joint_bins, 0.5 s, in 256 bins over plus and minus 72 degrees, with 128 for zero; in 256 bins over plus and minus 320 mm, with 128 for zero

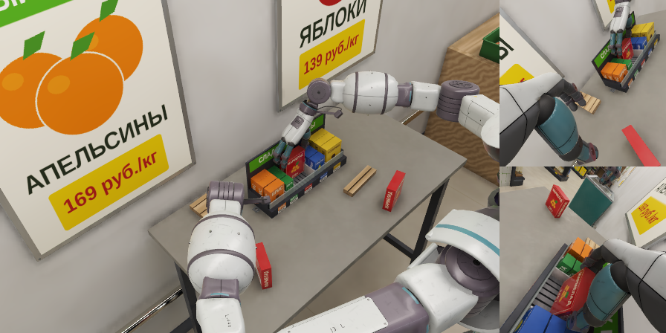R joints 83 35 -73 78 100 -63 -59, 779 -80 133, 11 2 -99, -1 100 2, 93, tips 21 2 153, 34 116 155, 10 116 155. L joints 111 76 -100 118 80 -50 16, 621 327 260, 0 -1 -100, -88 48 0, 82, tips 22 -6 153, 34 -109 155, 9 -110 154. Torso joints 538. Base. Camera -105 829 1338, 55 -44 -70, -66 -75 -5

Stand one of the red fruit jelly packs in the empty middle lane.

127 128 128 127 128 129 127 168 128 128 128 128 128 128 128 128 128 128 128 128 128 128 128 128 177 128 128 128 128 128 128 128 128 128 128 128 128 128
